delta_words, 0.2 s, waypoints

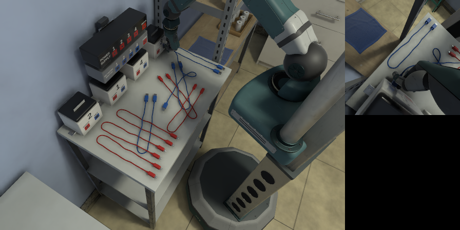R -2 806 956, -53 76 37, 64 65 -42, 0, tips 49 61 110, 20 46 121, 5 40 64. Base. Camera 841, 4 82 56, 100 -5 0

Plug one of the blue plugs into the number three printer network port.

R left 5 down 2 away 4 tipaway 0t489499504i500498499m500500500 B500500500
